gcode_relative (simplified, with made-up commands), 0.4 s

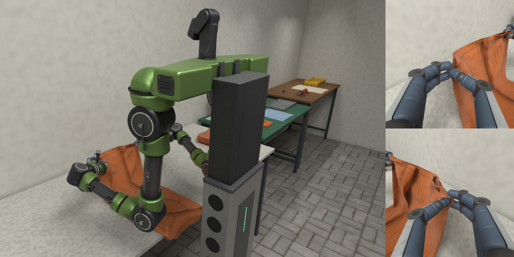R 572 -129 1009, 79 58 -20, 61 -75 25, 0, tips 0 -5 142, 12 5 144, -12 6 144. L 568 128 1009, 81 -56 -19, -59 -77 -25, 0, tips 0 5 141, 12 -5 143, -12 -5 144. Base. Camera -530 820 1670, 56 -74 -36, -79 -61 3

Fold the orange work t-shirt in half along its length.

T1 G91 G1 X0.4 Y0.0 Z-0.2
T2 G91 G1 X0.4 Y0.0 Z-0.3
M100 (base) -106.0 -1.4 -0.1
